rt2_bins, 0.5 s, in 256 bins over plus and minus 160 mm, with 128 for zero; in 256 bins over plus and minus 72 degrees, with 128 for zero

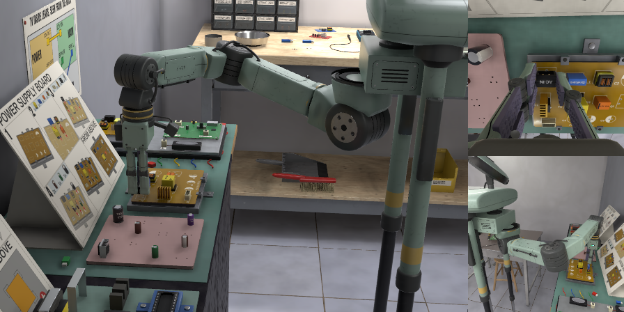R 691 136 56, 0 0 -100, 3 -100 0, 25. Base. Camera 375 1487 669, 8 -93 -37, -100 -9 2

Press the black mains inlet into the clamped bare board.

0 128 128 117 128 128 128 221 128 128 128
